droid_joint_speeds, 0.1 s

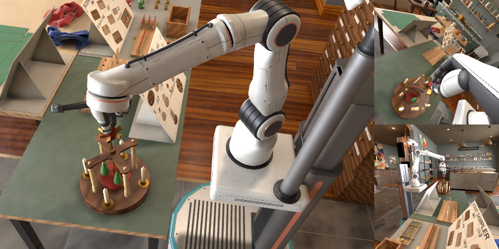R joints -34 6 99 -69 106 79, 520 148 328, 0 0 -100, 30 -96 0, 2, tips 23 57 176, 31 80 175, 5 82 173, -14 57 94, -30 56 85. Torso joints 522. Base. Camera 286 770 1059, 1 -68 -74, -99 -10 9

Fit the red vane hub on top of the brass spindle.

[0.01, -0.24, 0.38, 0.16, -0.69, -0.15, 1.00, 0.000, 0.000, 0.000, 0.000, 0.000, 0.000, 0.000, 0.000, 0.000, 0.000, 0.000, 0.000, 0.000, 0.000, 0.000, 0.000, 0.000, 0.000, 0.00]
